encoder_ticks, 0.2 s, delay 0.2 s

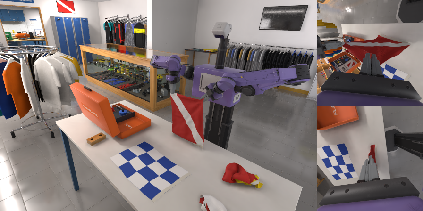R joints 115 54 89 123 -26 -121 26, 381 -158 349, 0 0 -100, -100 6 0, 3. L joints 154 57 40 131 -15 -54 47, 369 80 357, -1 -67 -74, 13 73 -67, 6. Torso joints 824. Base. Camera 1297 604 776, -65 -64 -41, -71 71 2
3354,2657,3062,3448,1757,675,2342,3,3805,2698,2502,3537,1877,1434,2584,6,824,0,0,2048

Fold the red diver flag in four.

3248,2626,3052,3373,1618,725,2260,1,3665,2640,2509,3444,1852,1491,2478,0,825,0,0,2048
